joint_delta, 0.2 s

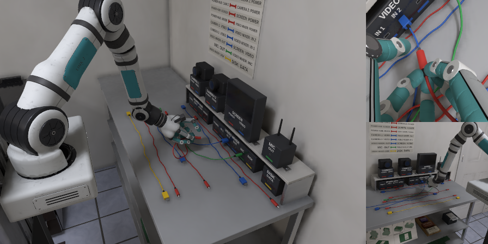R joints -40 47 119 -114 46 -19, 580 217 88, 77 -21 -60, -59 11 -80, 29, tips 0 -44 147, 7 -2 146, 7 11 149, -7 10 148, -11 -2 148. Torso joints 790. Base. Camera 179 -628 755, 33 78 -53, 92 -39 0

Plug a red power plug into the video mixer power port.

R498525477394493536485i484505489m498496498r502497498l514503492 B500500500
